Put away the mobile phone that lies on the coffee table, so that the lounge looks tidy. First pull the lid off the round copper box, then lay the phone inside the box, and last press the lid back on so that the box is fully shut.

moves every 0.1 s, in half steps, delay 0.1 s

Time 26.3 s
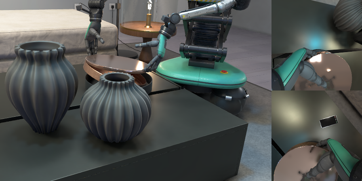C522 R459594614542566437443573539096t515488623i521600626m504608625r488608622l472604602e491519707 L515594584414550509461424551096t515512623i521394624m504392625r487392622l472396602e623525612

Rm499488501
Lr500507501
Lm500517502
Rm498488501 Lr500507501
Lr500507502
Lm500517502
Rm499488502
hold
Lm500517502
hold
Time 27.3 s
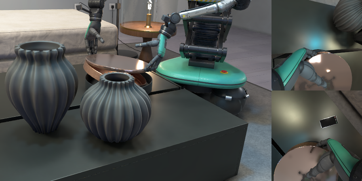C522 R458594614542566438443573539096t515488623i521600626m504607625r487607622l472604602e491519707 L515594583414550509461424551096t515512623i521394624m504393625r488393621l472396602e623525612

Rm499487502
Lm500518502
hold
Lr500507503
hold
hold
Rm499486502r500491502
hold
Lr500507502
hold
Lm500518502r500507501
hold
Lr500507501
R512500490m499485502
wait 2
Rm500485502 Lr500506502
Rr501492503
hold
Lm499518503
Rm499485502r500492502
hold
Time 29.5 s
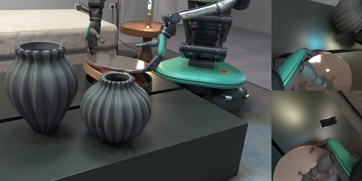C522 R458594614542566438443573539096t515488623i521599626m505607625r488607622l472604602e491519707 L515594583414550509461424551096t515512623i521394624m504393625r487394622l472396602e623525612

Lr500506502
Rr500492501
Lm500518502
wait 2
Lr500505502
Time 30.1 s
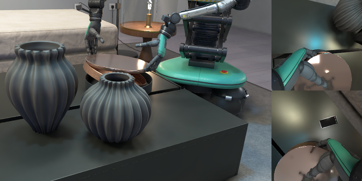C522 R458594614542566438443573539096t515488623i521599626m504607625r488606622l472604602e491519707 L515594583414550509461424551096t515512623i521394624m504393626r487394622l472396602e623525612

Rm498485502
R512502490 Lm501519501
R510510490 L480494514r500506501
R508518490r500493502 L479496516
R508524490m499485501 L479498516
R508524490 L478498514r500504501
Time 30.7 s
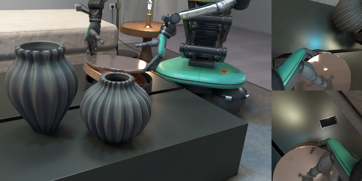C522 R458596615542566438443573539096t515488623i521600626m504607626r487606622l472604602e491520707 L515594583414550509461424551096t515512623i521394624m505395625r488395622l472396602e623525613

R510522490 L478498514m499516502r500503501
R512516488m499485501 L480498514
R514516487 Lm499515502
R514512489i500492501r501494501 Lr499503501
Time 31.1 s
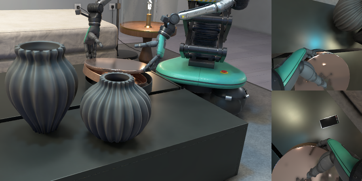C522 R457600615542566438443573538096t515488623i521599626m504605625r487606622l472604602e492522705 L514595584414550509461424551096t515512623i521394624m505395625r488394622l472396602e622525613

R512508490m499487501 L480496514
Rm499488502r501495501 Lr499503501
Lm499515502
Ri499493502m499489502r500496502
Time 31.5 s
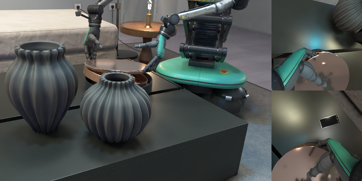C522 R457601615542566438443573539096t515488623i521598626m504604625r488605622l472604602e493523705 L514595584414550509461424552096t515512623i521394624m504394625r488394622l472396602e622525613

Ri499486503m500508499
Rm500518495
Rm500519494 Lr499503501
Rm500516494
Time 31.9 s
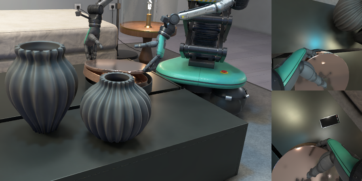C522 R457601615542566437443573539096t515488623i522600626m504613624r488607622l472604602e493523704 L514595584414550509461424552096t515512623i521394624m504394625r488393622l472396602e622525614

Rm500506499
Rm500500501
Rm500497502 Lm499515501
hold
